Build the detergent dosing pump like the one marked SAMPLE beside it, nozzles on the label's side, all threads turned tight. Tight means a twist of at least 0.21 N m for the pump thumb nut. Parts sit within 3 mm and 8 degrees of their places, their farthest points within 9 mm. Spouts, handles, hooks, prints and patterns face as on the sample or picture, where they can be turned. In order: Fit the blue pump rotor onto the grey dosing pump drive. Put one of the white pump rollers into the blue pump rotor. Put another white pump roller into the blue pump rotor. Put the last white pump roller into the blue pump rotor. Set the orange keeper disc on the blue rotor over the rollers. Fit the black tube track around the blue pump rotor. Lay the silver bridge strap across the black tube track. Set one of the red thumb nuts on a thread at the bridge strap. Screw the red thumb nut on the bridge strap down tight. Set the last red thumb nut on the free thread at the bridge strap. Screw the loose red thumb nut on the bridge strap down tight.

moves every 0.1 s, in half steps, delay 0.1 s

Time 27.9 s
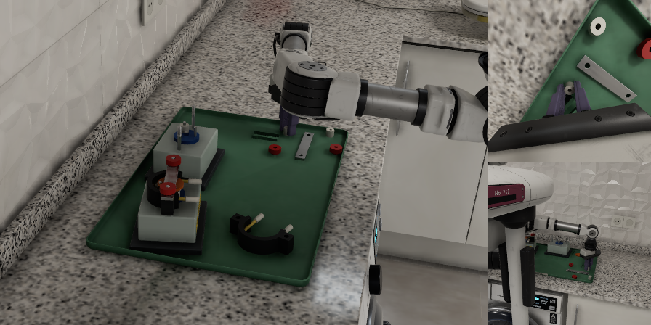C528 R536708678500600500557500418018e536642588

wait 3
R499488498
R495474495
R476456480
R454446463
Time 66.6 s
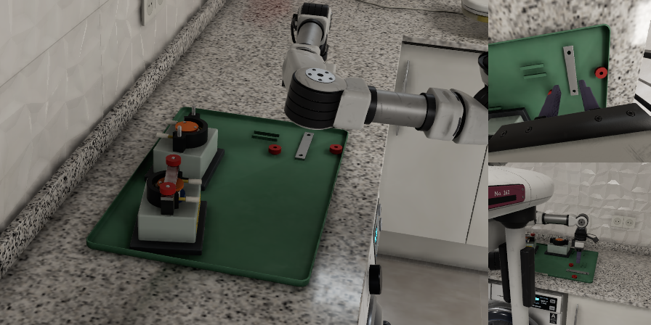C528 R544694663500600501598501482036e538639572

R506558500
R502542501500502500500
R500522500
hold
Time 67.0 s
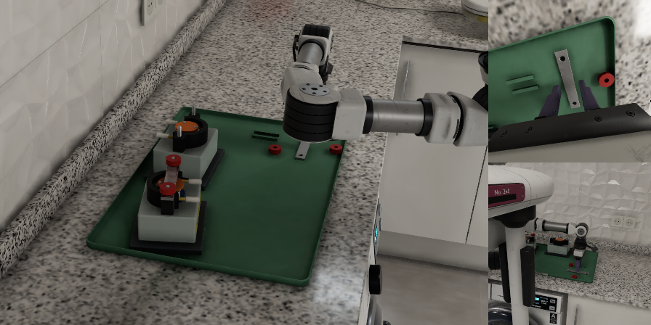C528 R546704663500600501597500476036e537646573

hold
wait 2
R499508498
R498518499
R498522499499500498500
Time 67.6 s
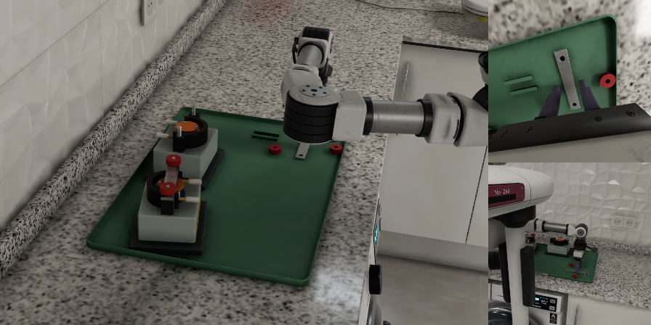C528 R545706662500600501597500476036e537646572

R498520499
R500514500
R500506500
hold
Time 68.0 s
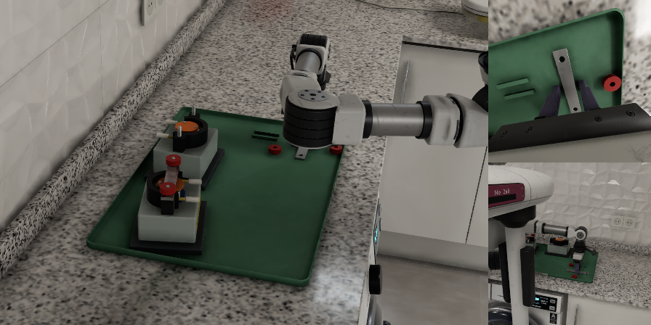C528 R545709662501600500597500476036e537649572

R500500500498500501464
hold
hold
hold
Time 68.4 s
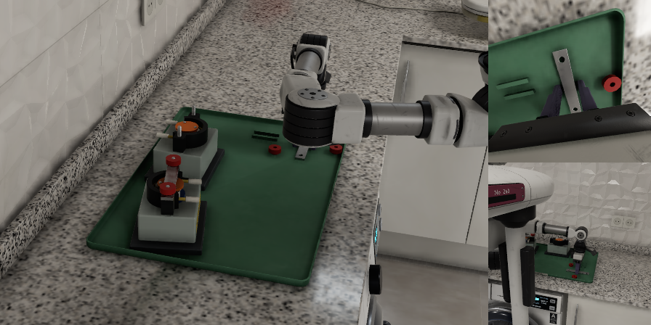C528 R545709662500600500597500476025e537648573

hold
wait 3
R498488499
R493474498
R476454490
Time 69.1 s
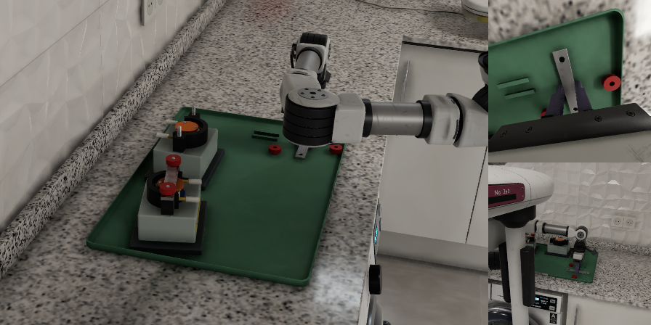C528 R545708662500600500597500476021e537648573

R455442479
R431436469500498500500
R418438465
R410444461
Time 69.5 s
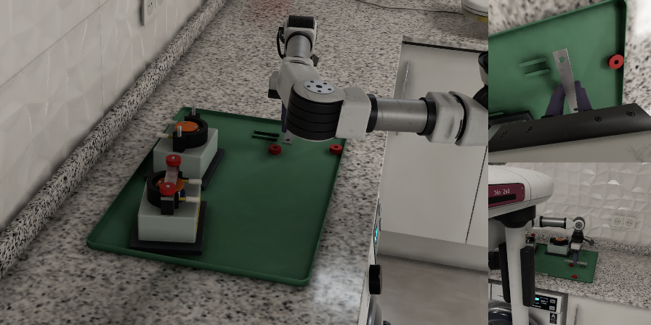C528 R535696658500600500597500477021e538643569

R410448459
R407452457
R405452458
R405454458501500502500
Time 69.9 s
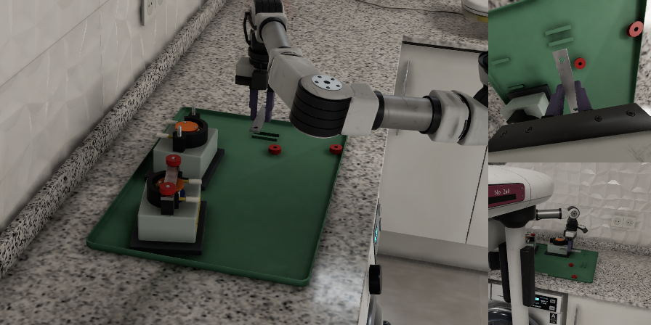C528 R516686649501600500597499477021e539638563

R405456458
R405458458
R405460458
R417468463
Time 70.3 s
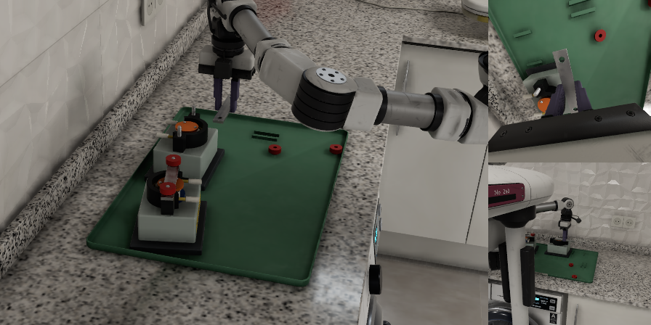C528 R497677640500600500597500477021e540634562

R429476470
R441486475
R450496477
R464508483
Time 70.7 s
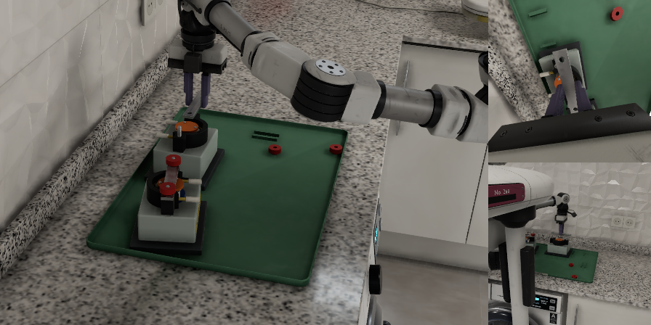C528 R483673634500600500597500477021e540632566

R479516491
R491514498
hold
R500500500
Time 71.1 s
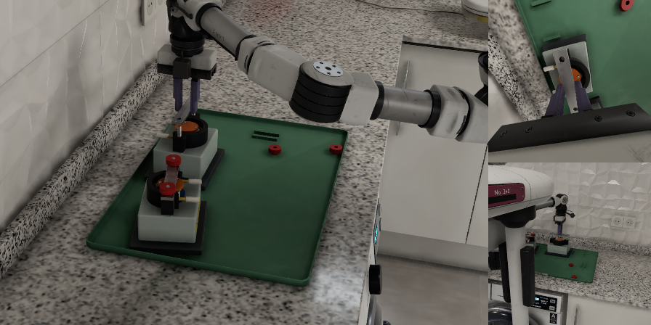C528 R479675633500600500597500477021e539633567

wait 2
R500500500
R502504499
R502506499
R501508498
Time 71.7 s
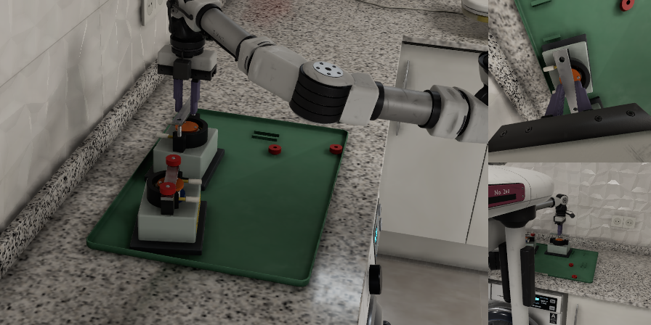C528 R479676632500600500597500477021e539634567

R502508499
R502508499
R500510500
R500510500
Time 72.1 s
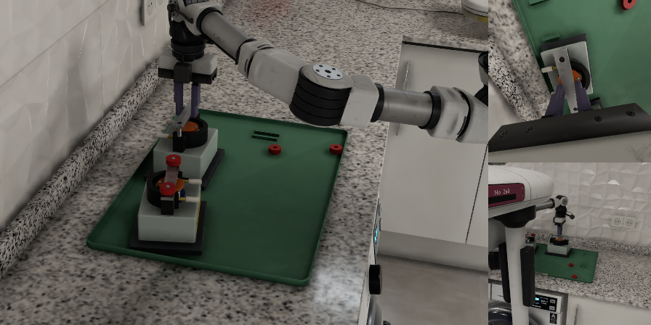C528 R480678632500600500597500477021e539634566

R500510500
R502510499
R500510500
R500510500
